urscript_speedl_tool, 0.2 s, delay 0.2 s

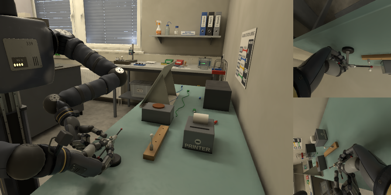R -117 315 495, 29 0 96, 68 71 -21, 4, tips 14 36 124, 23 54 125, 6 56 124, -10 43 56, -22 42 51. L -141 316 536, 98 -2 -21, 9 -87 48, 10, tips 16 -34 124, 24 -59 126, 6 -58 125, -9 -40 59, -22 -39 53. Camera 1244, 1 29 96, 100 -2 0

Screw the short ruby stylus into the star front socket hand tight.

speedl(in_tool([0.000, 0.000, 0.000, 0.00, 0.00, 0.00]), a=5) # right
rq_move(255) # right
set_thumb([0.000, 0.000, 0.000]) # right
set_index([0.000, 0.000, 0.000]) # right
set_middle([0.000, 0.000, 0.000]) # right
set_ring([0.000, 0.000, 0.000]) # right
set_little([0.000, 0.000, 0.000]) # right
speedl(in_tool([-0.001, 0.001, 0.002, -0.01, -0.01, -2.24]), a=5) # left
rq_move(230) # left
set_thumb([0.000, 0.000, 0.000]) # left
set_index([0.000, 0.000, 0.000]) # left
set_middle([0.000, 0.000, 0.000]) # left
set_ring([0.000, 0.000, 0.000]) # left
set_little([0.000, 0.000, 0.000]) # left
